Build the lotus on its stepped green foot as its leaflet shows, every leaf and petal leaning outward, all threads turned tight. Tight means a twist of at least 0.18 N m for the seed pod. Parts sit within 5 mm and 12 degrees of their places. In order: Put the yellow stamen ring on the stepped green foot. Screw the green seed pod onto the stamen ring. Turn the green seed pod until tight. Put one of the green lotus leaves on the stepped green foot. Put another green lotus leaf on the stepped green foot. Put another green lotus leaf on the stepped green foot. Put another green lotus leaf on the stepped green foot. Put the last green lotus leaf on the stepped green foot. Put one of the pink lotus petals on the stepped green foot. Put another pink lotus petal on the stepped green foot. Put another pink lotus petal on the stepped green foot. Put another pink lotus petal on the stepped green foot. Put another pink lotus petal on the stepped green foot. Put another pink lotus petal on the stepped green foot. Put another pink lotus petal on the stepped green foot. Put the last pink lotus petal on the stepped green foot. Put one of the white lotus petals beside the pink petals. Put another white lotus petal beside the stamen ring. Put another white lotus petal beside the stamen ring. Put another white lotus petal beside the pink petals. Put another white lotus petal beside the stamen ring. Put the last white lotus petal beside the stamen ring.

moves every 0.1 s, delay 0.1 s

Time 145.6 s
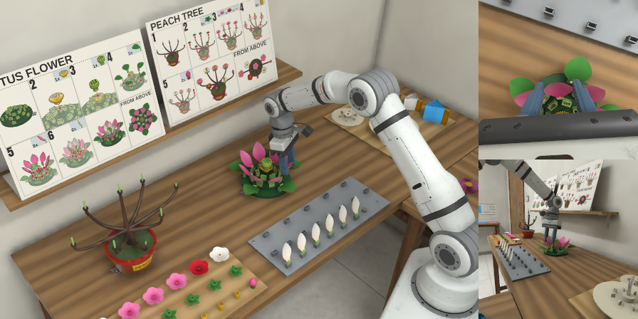C539 R540779580518598491454501411043e578672523

R501506499500501498500
R500509500
R499511501
R499511500
R499507500
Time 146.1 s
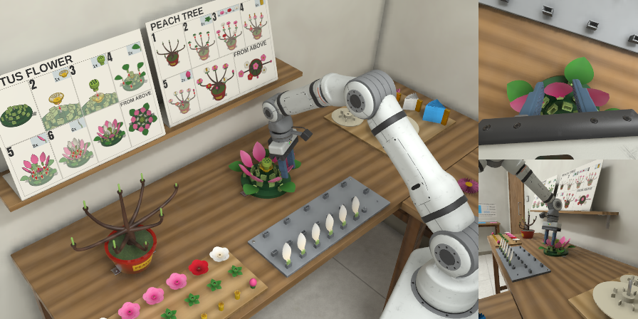C539 R540783580520598491453501412043e577674524

R500503500
hold
hold
R500501500500500500504
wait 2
R500500500
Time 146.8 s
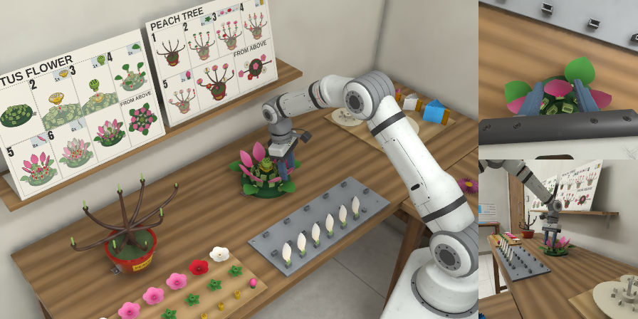C539 R540784580520598491453502411047e576675524

hold
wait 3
R499490500
R499480500500498500500
R505473496498488502500
R514474490495475504500
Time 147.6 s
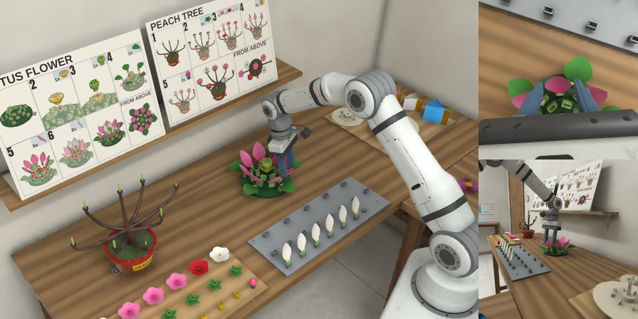C539 R540781580520598491454502411047e577673523

R523480484493462506500
R528487480492453507500
R530494479492449507500
R529497479492448507500
R529500479493448507500
